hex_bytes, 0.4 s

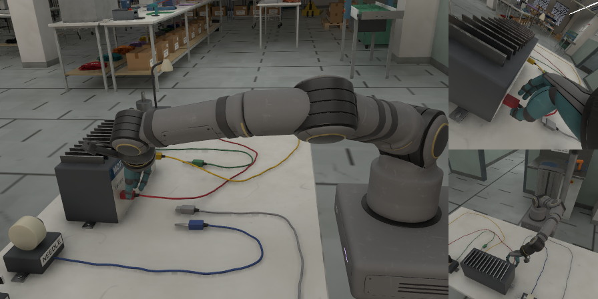R -210 412 746, -31 95 7, 23 0 97, 29, tips 12 18 104, 18 60 106, 4 60 105. Base. Camera 477, -2 40 92, 100 4 0

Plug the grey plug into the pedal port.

56D8986927E380384FA2B800800800800800800800800800800800800
